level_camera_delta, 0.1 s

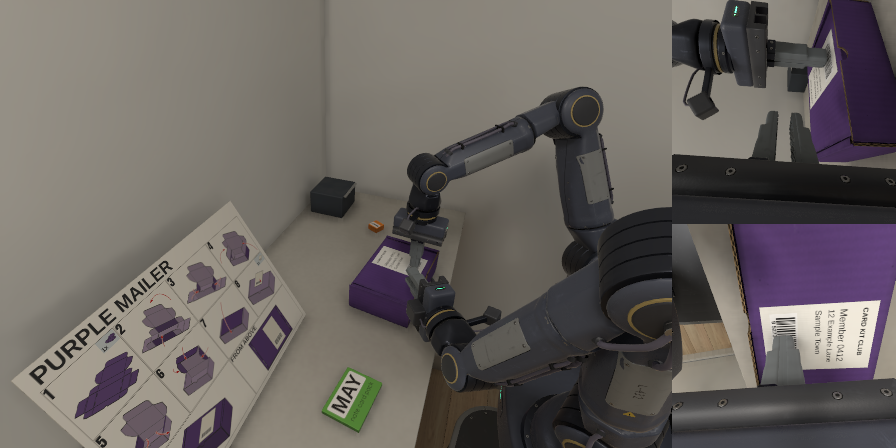R 187 549 690, 0 100 0, -89 0 46, 0. L 155 500 575, -22 5 97, 1 100 -5, 12. Base. Camera 628, 0 54 84, 100 0 0

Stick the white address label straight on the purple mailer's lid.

R500508501500500500500 L500500500500500500500
